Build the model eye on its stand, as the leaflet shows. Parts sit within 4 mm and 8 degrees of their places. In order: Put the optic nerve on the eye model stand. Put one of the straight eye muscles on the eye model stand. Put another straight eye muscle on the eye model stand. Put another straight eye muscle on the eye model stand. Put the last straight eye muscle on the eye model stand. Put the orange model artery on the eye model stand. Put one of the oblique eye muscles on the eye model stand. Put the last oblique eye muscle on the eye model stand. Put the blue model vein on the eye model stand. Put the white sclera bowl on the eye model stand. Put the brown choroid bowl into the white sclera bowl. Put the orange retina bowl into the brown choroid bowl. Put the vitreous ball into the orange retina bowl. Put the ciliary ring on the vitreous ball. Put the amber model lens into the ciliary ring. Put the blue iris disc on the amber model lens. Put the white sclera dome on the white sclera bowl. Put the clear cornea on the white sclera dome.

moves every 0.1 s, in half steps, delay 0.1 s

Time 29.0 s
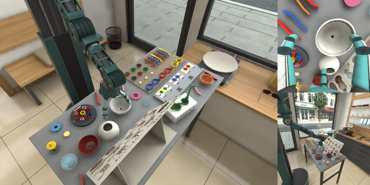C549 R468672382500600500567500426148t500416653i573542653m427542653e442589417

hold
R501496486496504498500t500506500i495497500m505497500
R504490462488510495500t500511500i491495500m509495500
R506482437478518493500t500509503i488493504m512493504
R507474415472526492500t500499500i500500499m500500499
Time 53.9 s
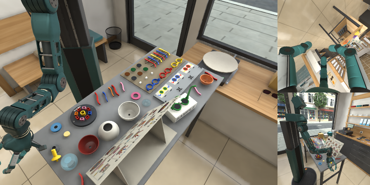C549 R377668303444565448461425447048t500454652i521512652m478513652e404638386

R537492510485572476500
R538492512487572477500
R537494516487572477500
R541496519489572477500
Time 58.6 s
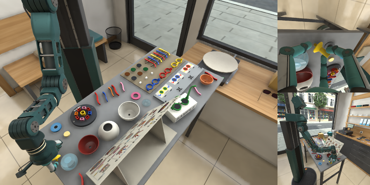C549 R410677319486594530460466585036t500454653i514508649m485508650e408634380

R500472500
R500474500
R500478500
R500488500
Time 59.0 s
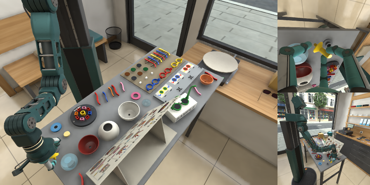C549 R410672319486594530460466585036t500454653i514508649m485508650e408634379

hold
hold
R493484521502488500500
R492470547503476497500
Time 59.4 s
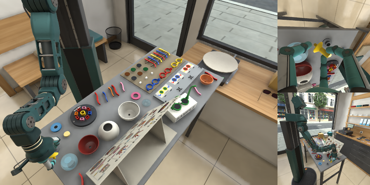C549 R410670322484594530455466582036t500454653i514508649m485508650e408634379

R507472571508466483500
R529482584514462466500
R559498574523470450500
R590508559531482443500
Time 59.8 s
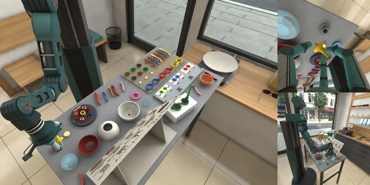C549 R419667338502592539429474565035t500454653i513508649m486508649e405638386

R604502556526486457500
R607490564513488476500
R602484578499492487500
R594484586487494487500
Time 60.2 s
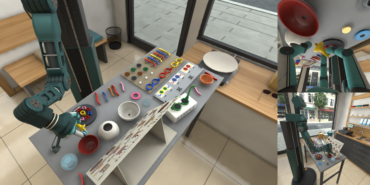C549 R441665352514589544420483558035t500454653i513508649m486508649e409641393

R582492592481486473500
R568502591478474460500
R553516575476462452500
R540524558475456445500
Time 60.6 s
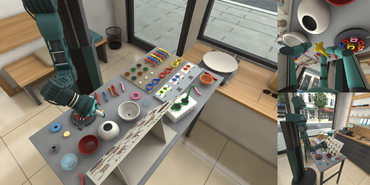C549 R454666368528590535410512543035t500454653i513508649m486508649e408646413

R535528557478452444500
R533532565477450446500
R538532580476448450500
R543532591475446454500
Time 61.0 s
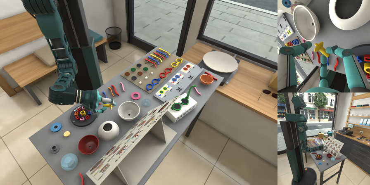C549 R464673385551579535416555498035t500454653i513508649m486508649e404647427

R549528584473454457500
R553526565474466459500
R542530542480478469500
R526534522486490481500
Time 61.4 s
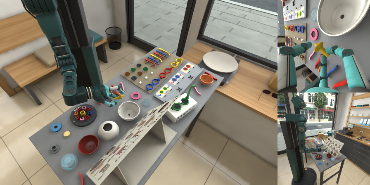C549 R473678398561571535435570471035t500454653i513508649m486508649e401646433

R512524509494496490500
hold
hold
hold
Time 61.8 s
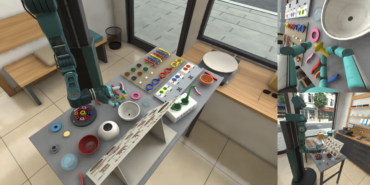C549 R475681399564569534438572468035t500454653i513508649m486508649e401646434

R500508498
R500516498
R500518500
R500514500
R500510500
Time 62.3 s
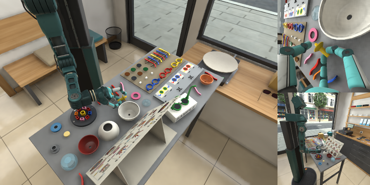C549 R475684399564569534438572468035t500454653i513508649m486508649e401646433

R500506500
hold
hold
hold
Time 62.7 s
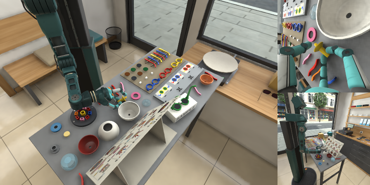C549 R475685399563569534438572468036t500454653i514508649m485508649e401646433

Ri503501500m497501500
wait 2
Ri503501499m497501499
Ri503502500m497502500
Ri505503502m496503502
